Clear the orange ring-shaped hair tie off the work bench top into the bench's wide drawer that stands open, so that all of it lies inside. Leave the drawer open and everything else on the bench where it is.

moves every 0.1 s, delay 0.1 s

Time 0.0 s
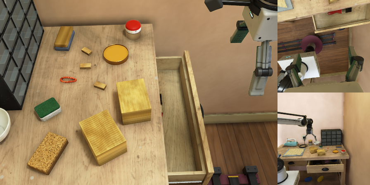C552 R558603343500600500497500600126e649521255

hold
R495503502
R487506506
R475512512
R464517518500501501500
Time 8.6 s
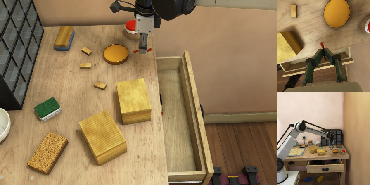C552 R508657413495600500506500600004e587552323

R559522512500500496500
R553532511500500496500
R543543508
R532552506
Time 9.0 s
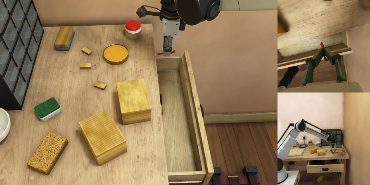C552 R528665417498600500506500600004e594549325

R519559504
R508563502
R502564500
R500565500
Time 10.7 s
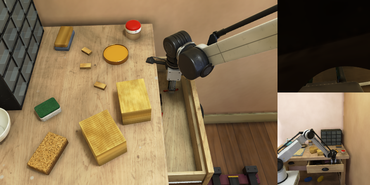C552 R535718419500600500506500600004e585575344

hold
hold
hold
hold
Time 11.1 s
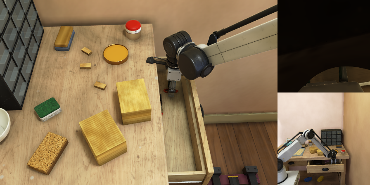C552 R535718419500600500506500600041e585575344

R500495500
R500485500
R500470500
R500457500
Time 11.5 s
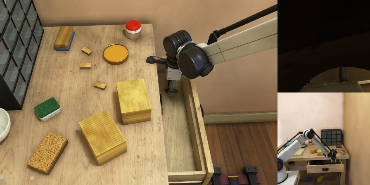C552 R535716419500600500506500600041e585574344

R500446500
R500439500
R500435500
R500434500
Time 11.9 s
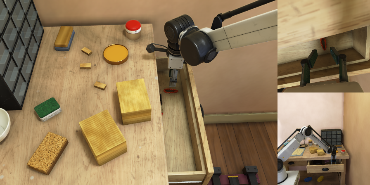C552 R535699419500600500506500600041e589564338

R500436500
R500439500
R500447500500500500540
R500458500500500500540
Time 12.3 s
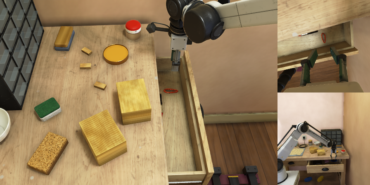C552 R535677419500600500506500600041e595553330

R500472500500500500540
R500485500500500500539
hold
hold
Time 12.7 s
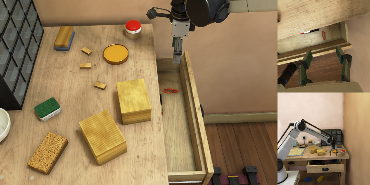C552 R535665419500600500506500600080e597548326

hold
hold
hold
hold
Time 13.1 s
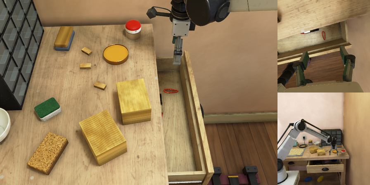C552 R535665419500600500506500600092e598548325

hold
hold
hold
hold
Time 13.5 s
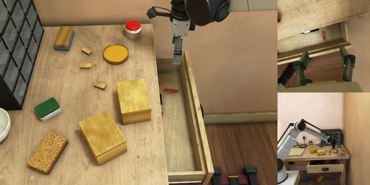C552 R535665419500600500506500600092e598548325

done
